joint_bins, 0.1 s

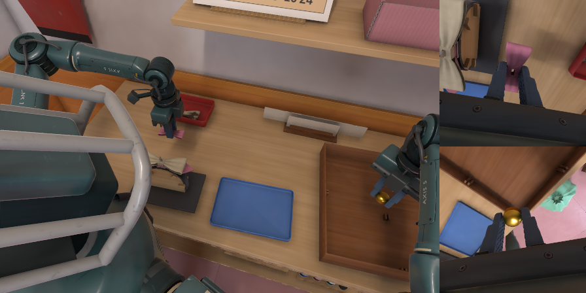R joints 106 54 -88 73 -85 108 -145, 513 -391 233, -1 0 -100, -27 -96 1, 26. L joints 121 45 -111 112 -70 83 -4, 411 176 170, 1 0 -100, 91 40 0, 19. Torso joints 357. Base. Camera 43 -272 783, 51 37 -77, 60 -80 1

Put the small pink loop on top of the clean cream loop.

128 128 128 128 128 128 128 0 135 127 128 136 134 127 135 32 128 128 128 128
